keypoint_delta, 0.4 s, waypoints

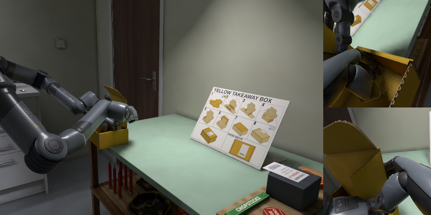R -186 335 1167, -46 59 66, 74 -15 65, 47, tips 17 14 124, 26 77 125, 6 77 124, -15 78 121. L -239 442 1146, -1 100 -3, -100 -1 -3, 25, tips 17 -27 123, 26 -69 124, 6 -66 124, -15 -69 121. Base. Camera 1261, 0 23 97, 100 -2 0

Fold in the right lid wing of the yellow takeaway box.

R500505506515496513488501489t501502500i500495500m500495500r500495500 L501519496479497505498501505t498507502i500497502m500497503r500500500 B500500500
